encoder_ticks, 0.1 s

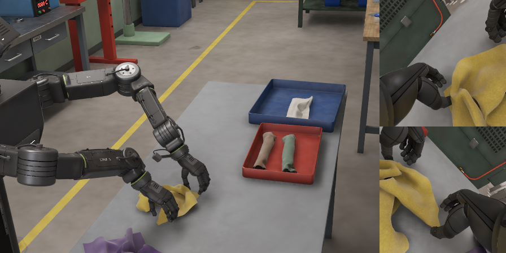R joints 95 15 -114 88 53 -61 90, 592 -1 846, 3 0 -100, 100 1 3, 47, tips 13 10 104, 18 69 105, 3 69 105, -11 69 103, -23 71 92. L joints 95 35 -115 85 63 -41 56, 638 154 846, 1 0 -100, -98 20 -1, 30, tips 13 -18 104, 17 -61 105, 3 -61 105, -11 -61 102, -23 -63 92. Torso joints 657. Base. Camera 1126 -1219 1757, -30 85 -43, 95 31 -5
3128,2214,750,3053,2654,1358,3075,47,13,10,104,18,69,105,3,69,105,-11,69,103,-23,71,92,3129,2451,738,3017,2764,1580,2687,30,13,-18,104,17,-61,105,3,-61,105,-11,-61,102,-23,-63,92,657,0,0,2048

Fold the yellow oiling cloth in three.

3112,2209,745,3042,2638,1361,3086,48,13,9,104,18,70,105,3,70,105,-10,70,103,-23,71,92,3112,2446,737,3008,2747,1590,2697,30,13,-18,104,17,-61,105,3,-61,105,-11,-62,102,-23,-63,92,657,0,0,2048
